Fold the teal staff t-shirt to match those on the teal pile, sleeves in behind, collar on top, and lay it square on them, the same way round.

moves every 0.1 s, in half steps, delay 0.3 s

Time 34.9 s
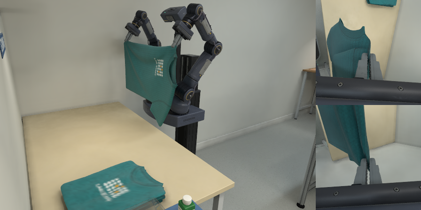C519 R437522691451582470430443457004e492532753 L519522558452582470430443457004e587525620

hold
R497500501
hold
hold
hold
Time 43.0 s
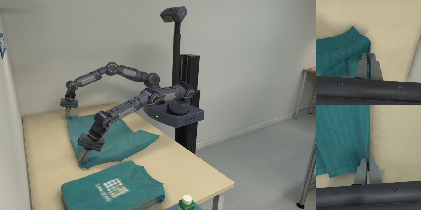C519 R338651621479597489413476456004e412571670 L408651481452584475425446463004e489590553

R499498502
R494500498
R489500496
R487502495
R489502496
R493502497
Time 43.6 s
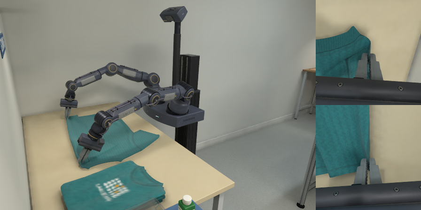C519 R337651621479597489413476456004e412572670 L408651482452584476425446462004e489590553

R496500499500500500531 L503496503500500500531
R498498499
hold
R502494501 L503496503
L503494503
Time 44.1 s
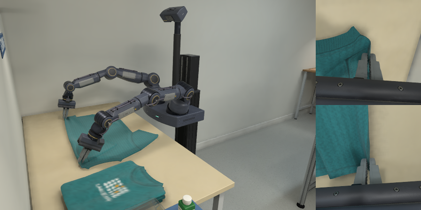C519 R334652620479597489413476456004e411578668 L408651482452584476425446462004e489590553

R502494501 L505494504
R500494500 L505492504
R498492499 L503490503
R496486499 L503484503
R496480499 L503478503
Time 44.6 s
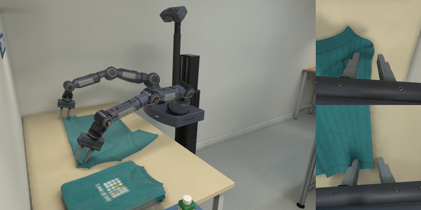C519 R334651619479597489413476456035e411579667 L408650481452584476425446462035e489590553

R496468499 L503466503
R500458500 L503458503
R504464501 L505462504
R505478504 L505478504
R503494503
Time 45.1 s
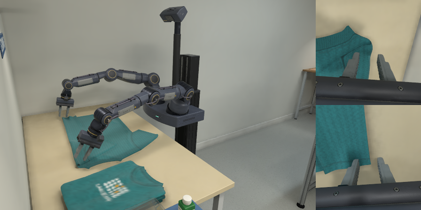C519 R332647618479597489413476456035e411582665 L407646481452584476425446462035e489588553

hold
hold
hold
hold
R512496507501500498500 L510494513501500496500
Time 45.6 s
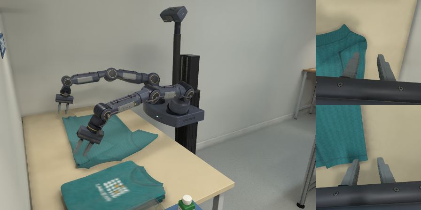C519 R332642618479597489413476456035e412581665 L408641481452584476425446462035e489586553

R519492512501500496504 L520492521505500493505
R526486515501500496500 L528488528506500490500
R530486516501500496500 L533488530504500489500
R536486518503500497500 L536486535504500489500
R537486521504500495500 L540486541506498490500
R541486520 L545486545506498490500
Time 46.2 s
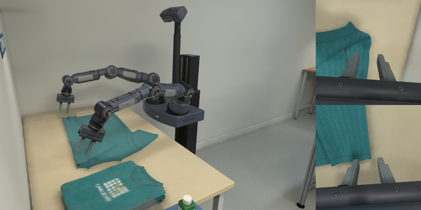C519 R335641620481598490413478456036e412575667 L411640484456587478422451461035e491579554

R547486523502498494500 L549484549506500490500e518432524
R552484527 L556484554506500490500
R554484527502500494500 L558486559504500489500
R559486530502500494500 L565486564504500489500
R561488530502500494500 L566486569506500490500
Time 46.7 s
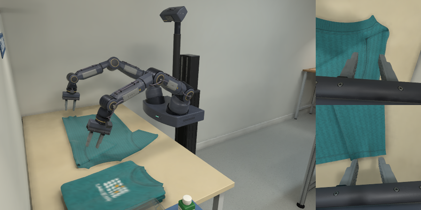C519 R344638625484598493412483455039e416560674 L421637495464592482418460458040e496560558

R566488534502500494500 L572488573507500488500
R568490535502500494504e525458535 L574490574507500488500
R570492534 L576492575506500490500
R572494537504498495500 L578492580506500490504
R570496534 L577496577504500489500
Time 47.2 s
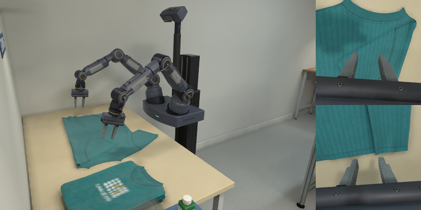C519 R360635632489599494412487455039e423546682 L438634512473595486415470457040e505542567

R569500533502500494505 L577500577507500488500
R570502536502500494500 L577502577507498488500
R566504534502500494500 L572504573506498490500e532472534
R565510532502500494500 L569508572506500490500
R557512529502500494500 L564512566504500489500
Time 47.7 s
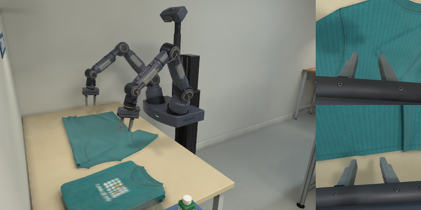C519 R378634641492600496412491454044e431535690 L457633532482598491413480455044e518528576

R553514525504500495500 L559516557505500487500
R549516523504500495500 L554518553507500488500
R545520522502498494500 L549520549506500490500
R540522520 L545522545506500490500
R532522517501500496500 L537524536505500491500
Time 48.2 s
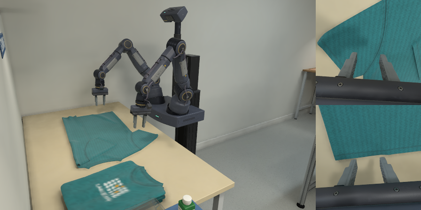C519 R393637649496600498411496454044e437530695 L475636549492600495412490454044e526522583

R527524513 L531528529503500493500
R522526511501500498500 L525528525
R518526509 L518528520501500498500
R512524507 L514528514
R509524505e486510497 L511528511
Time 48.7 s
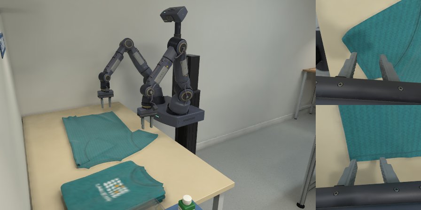C519 R402643653500600500412500453044e438529696 L485642559500600500411500453044e527522584

R507524505 L506526507
R506522502 L505522504
R504512501 L504514501
R502504501
hold
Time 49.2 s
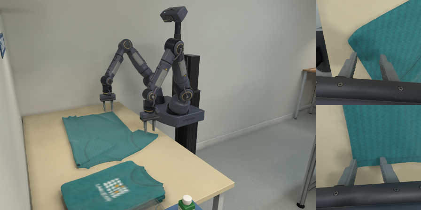C519 R405650655500600500412500453044e436531695 L488650563501600500411501453044e522523583

hold
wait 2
L500500500
L498500499
hold
hold
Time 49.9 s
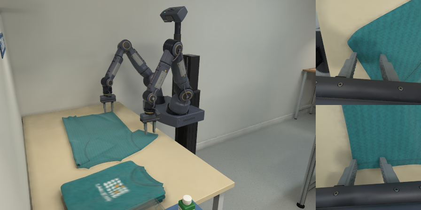C519 R405652655500600500412500453044e435531694 L488651563501600500411501453044e521524582

R502498501
hold
R500502500 L501502496
R496512499 L502510488
R496518499 L503512486
R500520500 L503508493
R502514501 L503502499
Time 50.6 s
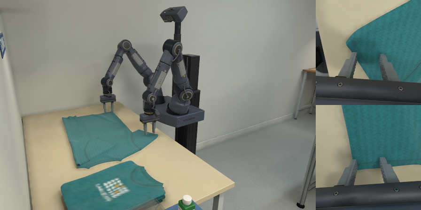C519 R405652655500600500412500453044e435531694 L488652562501600500411501454044e520525582

R502510501500500500497 L502500501
R502508501
R502506501 L500502500
R501504503500500500509
hold
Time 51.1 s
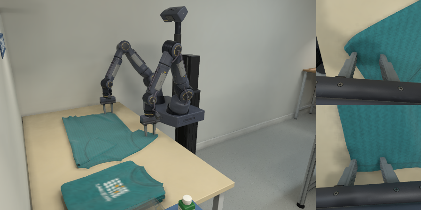C519 R405655654500600500412500453044e433533692 L489654561501600500411501453044e519526580

L501500503
L501502503
hold
hold
L500500500
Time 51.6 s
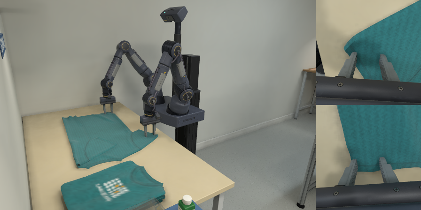C519 R405655654500600500412500453043e433533692 L489654561501600500412501453044e519526580

L500502500
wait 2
R502504501501500498497 L500502500500500500496
R500504500 L498502499
R498504499500500500492 L496502499500500500491
R498504499 L496502499
R498504499500500500496 L496502499500500500490
R496504499 L498502499500500500496
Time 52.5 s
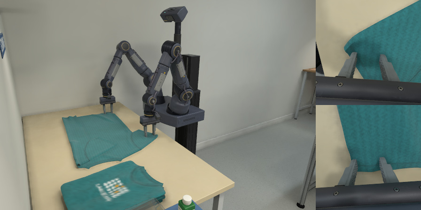C519 R404655654500600500412500453040e433533692 L488655560501600500411501453044e518526579

R498502499500500500495 L498502499500500500493
R496504499 L498502499
R498504499500500500496 L498504499500500500495
R496504499 L496504499
R498502499501500498495 L496502499500500500496
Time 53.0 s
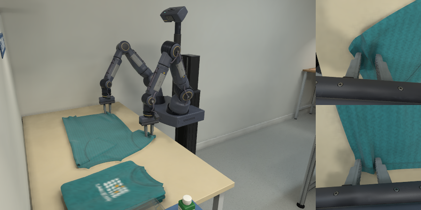C519 R403655654500600500412500453026e433534691 L487655560501600500411501453027e518527579

R496504499 L496502499
R498504499500500500496 L498504499500500500495
R496504499 L497504497
R498504499500500500495 L497502497500500500496
R496504499
